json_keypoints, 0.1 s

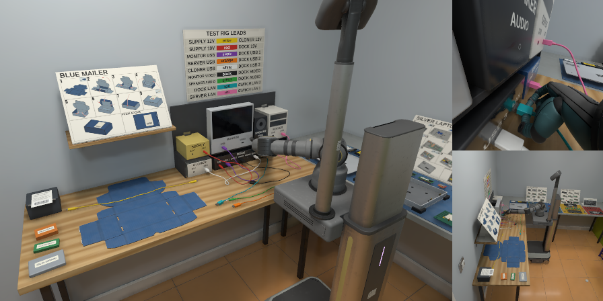R 641 -108 18, 58 -2 -81, -2 -100 1, 4, tips 11 27 90, 16 50 92, 6 38 53. Base. Camera -641 873 753, 80 -45 -40, -50 -87 -1
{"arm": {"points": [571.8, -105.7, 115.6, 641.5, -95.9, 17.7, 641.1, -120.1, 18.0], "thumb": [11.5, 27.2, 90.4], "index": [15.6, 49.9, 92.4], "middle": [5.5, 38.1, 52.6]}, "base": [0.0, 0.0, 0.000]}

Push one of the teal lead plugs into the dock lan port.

{"arm": {"points": [581.0, -102.5, 116.8, 650.7, -95.4, 18.9, 650.1, -115.4, 19.1], "thumb": [16.6, 47.5, 77.7], "index": [19.3, 29.4, 77.0], "middle": [5.5, 38.1, 52.7]}, "base": [0.1, -0.2, 0.000]}
